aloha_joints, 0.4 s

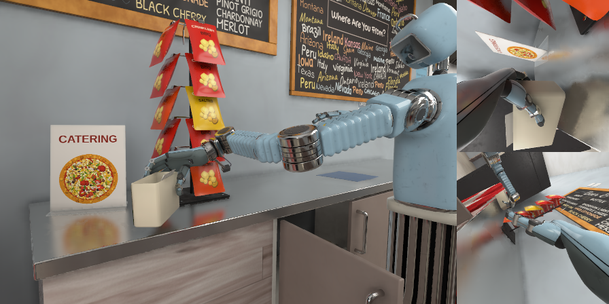R joints 107 98 -116 122 11 22 57, 457 -134 1326, 47 22 -85, 19 92 34, 88, tips 107 87 73, 26 183 112, 6 201 111, -15 184 111, -38 172 84. L joints 19 70 -14 85 10 -82 29, 452 670 1173, -47 53 -71, -75 -66 0, 76, tips 16 -41 128, 25 -133 128, 6 -135 127, -11 -132 122, -27 -134 106. Torso joints 602. Camera -322 998 1361, 81 -58 -9, -58 -81 1
[0.340, 1.218, -0.250, 1.478, 0.182, -1.430, 0.507, 0.70, 0.016, -0.041, 0.128, 0.025, -0.133, 0.128, 0.006, -0.135, 0.127, -0.011, -0.132, 0.122, -0.027, -0.134, 0.106, 1.872, 1.705, -2.017, 2.133, 0.200, 0.380, 1.003, 0.81, 0.107, 0.087, 0.073, 0.026, 0.183, 0.112, 0.006, 0.201, 0.111, -0.015, 0.184, 0.111, -0.038, 0.172, 0.084, 0.602]

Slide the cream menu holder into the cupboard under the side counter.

[0.304, 1.233, -0.237, 1.530, 0.189, -1.428, 0.513, 0.56, 0.016, -0.048, 0.128, 0.024, -0.120, 0.128, 0.006, -0.132, 0.128, -0.011, -0.130, 0.122, -0.027, -0.134, 0.106, 1.873, 1.707, -2.018, 2.134, 0.198, 0.380, 1.004, 0.80, 0.107, 0.087, 0.073, 0.026, 0.183, 0.113, 0.006, 0.201, 0.111, -0.015, 0.184, 0.111, -0.038, 0.172, 0.084, 0.602]
